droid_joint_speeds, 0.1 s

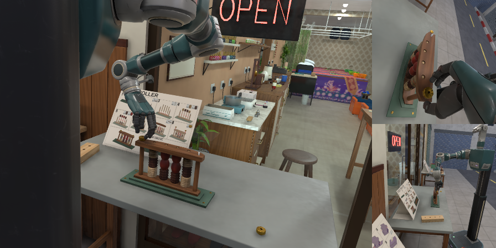R joints 80 20 -110 80 95 -99 -164, 474 -93 189, 2 4 -100, -70 -72 -4, 41, tips 15 19 124, 23 75 125, 7 75 125, -10 40 66, -21 39 59. Torso joints 884. Base. Camera -457 -191 504, 96 -5 -28, -3 -100 9

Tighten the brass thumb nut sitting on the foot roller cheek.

[0.00, 0.00, 0.00, 0.00, 0.00, 0.00, 0.00, 0.57, 0.000, 0.000, 0.000, 0.000, 0.000, 0.000, 0.000, 0.000, 0.000, 0.000, 0.000, 0.000, 0.000, 0.000, 0.000, 0.000, 0.000, 0.000, 0.00]
